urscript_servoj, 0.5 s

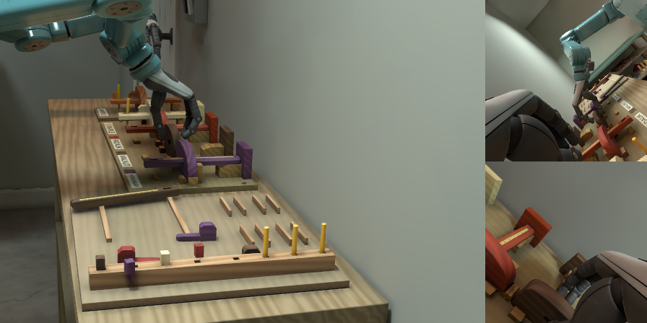R joints 114 11 -116 104 59 -68 105, 519 -8 65, 1 1 -100, 100 -2 1, 31, tips 15 24 124, 24 70 126, 7 70 125. L joints 65 53 -37 70 130 -88 -74, 522 289 164, 4 -53 -85, -6 85 -53, 5, tips 15 -37 124, 21 -56 125, 4 -57 125. Torso joints 270. Base. Camera 220 -1396 424, 30 91 -28, 95 -30 4
servoj([1.9944, 0.1949, -2.0311, 1.8117, 1.0362, -1.1938, 1.8348]) # right
rq_move(174) # right
set_thumb([0.015, 0.024, 0.124]) # right
set_index([0.024, 0.070, 0.126]) # right
set_middle([0.007, 0.070, 0.125]) # right
servoj([1.1265, 0.9322, -0.6404, 1.2196, 2.2679, -1.5387, -1.2910]) # left
rq_move(242) # left
set_thumb([0.015, -0.037, 0.124]) # left
set_index([0.021, -0.056, 0.125]) # left
set_middle([0.004, -0.057, 0.125]) # left
set_torso([0.270])
set_base([0.000, 0.000, 0.0000])

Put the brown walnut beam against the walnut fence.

servoj([2.0804, 0.3022, -1.9979, 1.9752, 1.1431, -1.4282, 2.0735]) # right
rq_move(176) # right
set_index([0.024, 0.069, 0.125]) # right
set_middle([0.007, 0.069, 0.125]) # right
servoj([1.1256, 0.9312, -0.6409, 1.2179, 2.2673, -1.5386, -1.2926]) # left
rq_move(241) # left
set_thumb([0.015, -0.036, 0.124]) # left
set_base([0.000, 0.000, 0.0001])
